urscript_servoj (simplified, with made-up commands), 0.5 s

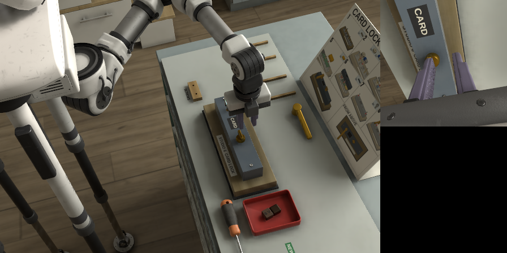R joints -46 107 88 121 75 84 15, 631 -106 996, 0 2 -100, 100 1 0, 26. Torso joints 668. Base. Camera 374 -912 2013, 8 64 -77, 97 -24 -10
servoj([-0.8077, 1.8732, 1.5422, 2.1190, 1.3017, 1.4627, 0.2663])
rq_move(195)
set_torso([0.668])
set_base([0.000, 0.000, 0.0000])

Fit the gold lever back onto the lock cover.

servoj([-0.7329, 1.8290, 1.6895, 1.8181, 1.4038, 1.5030, 0.5084])
rq_move(153)
set_base([0.000, 0.000, 0.0001])
